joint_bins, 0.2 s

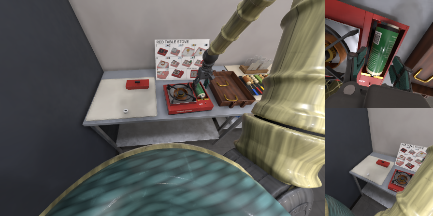R joints 145 22 -15 112 -20 -30 2, 637 -483 104, 0 -1 -100, -17 -99 1, 73. Torso joints 614. Head -17 53. Camera 122 -23 654, 58 -18 -80, -30 -95 0

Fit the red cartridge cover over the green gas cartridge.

134 123 132 127 130 120 127 83 128 128 128
